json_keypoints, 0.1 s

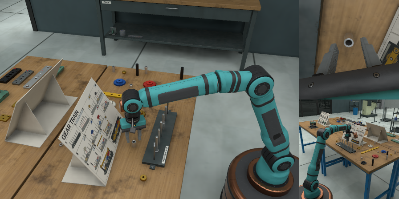R 750 433 902, 0 0 -100, 76 65 0, 44. Base. Camera 313 1238 1818, 32 -73 -60, -92 -40 0
{"arm": {"points": [749.6, 433.0, 1021.5, 725.5, 412.5, 901.5, 773.9, 453.8, 901.6]}, "base": [0.0, 0.0, 0.000]}

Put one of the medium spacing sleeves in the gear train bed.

{"arm": {"points": [749.0, 433.2, 1002.9, 725.0, 412.8, 882.8, 773.4, 454.1, 883.0]}}
